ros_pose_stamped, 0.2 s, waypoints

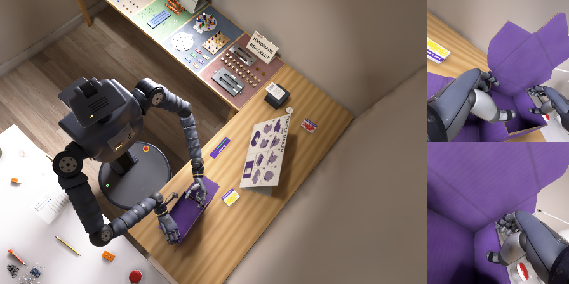R 543 -142 74, 39 -35 -85, 88 -11 46, 53, tips 15 13 125, 22 82 126, 4 80 125, -13 81 121, -28 83 109. L 506 56 66, 14 -98 -13, -99 -14 -1, 44, tips 27 -6 125, 19 -88 126, 6 -43 72, -10 -41 64, -21 -39 58. Base. Camera 630 -170 1683, -16 33 -93, 75 65 10
right_pose: {position: {x: 0.5432, y: -0.1422, z: 0.0741}, orientation: {x: 0.745, y: 0.608, z: 0.042, w: 0.272}}
right_gripper: {position: 0.0532}
right_thumb: {thumb_x: 0.0153, thumb_y: 0.0127, thumb_z: 0.1246}
right_index: {index_x: 0.0217, index_y: 0.0816, index_z: 0.1261}
right_middle: {middle_x: 0.0040, middle_y: 0.0803, middle_z: 0.1250}
right_ring: {ring_x: -0.0126, ring_y: 0.0810, ring_z: 0.1215}
right_little: {little_x: -0.0277, little_y: 0.0828, little_z: 0.1094}
left_pose: {position: {x: 0.5063, y: 0.0565, z: 0.0660}, orientation: {x: 0.567, y: -0.496, z: 0.499, w: 0.429}}
left_gripper: {position: 0.0444}
left_thumb: {thumb_x: 0.0270, thumb_y: -0.0061, thumb_z: 0.1251}
left_index: {index_x: 0.0193, index_y: -0.0878, index_z: 0.1262}
left_middle: {middle_x: 0.0060, middle_y: -0.0432, middle_z: 0.0724}
left_ring: {ring_x: -0.0095, ring_y: -0.0407, ring_z: 0.0644}
left_little: {little_x: -0.0209, little_y: -0.0395, little_z: 0.0585}
base: {forward: 0.0000, left: 0.0000, turn_left: 0.000}

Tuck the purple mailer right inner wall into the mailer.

right_pose: {position: {x: 0.5450, y: -0.1381, z: 0.0751}, orientation: {x: 0.765, y: 0.579, z: 0.038, w: 0.281}}
right_gripper: {position: 0.0452}
right_thumb: {thumb_x: 0.0150, thumb_y: 0.0132, thumb_z: 0.1249}
right_index: {index_x: 0.0228, index_y: 0.0663, index_z: 0.1247}
right_middle: {middle_x: 0.0041, middle_y: 0.0799, middle_z: 0.1254}
right_ring: {ring_x: -0.0126, ring_y: 0.0816, ring_z: 0.1215}
right_little: {little_x: -0.0276, little_y: 0.0835, little_z: 0.1094}
left_pose: {position: {x: 0.5066, y: 0.0598, z: 0.0514}, orientation: {x: 0.573, y: -0.491, z: 0.495, w: 0.430}}
left_gripper: {position: 0.0491}
left_thumb: {thumb_x: 0.0152, thumb_y: -0.0032, thumb_z: 0.1244}
left_index: {index_x: 0.0150, index_y: -0.0910, index_z: 0.1254}
left_middle: {middle_x: 0.0060, middle_y: -0.0433, middle_z: 0.0728}
left_ring: {ring_x: -0.0096, ring_y: -0.0408, ring_z: 0.0637}
left_little: {little_x: -0.0206, little_y: -0.0395, little_z: 0.0586}
base: {forward: -0.0001, left: 0.0000, turn_left: 0.000}
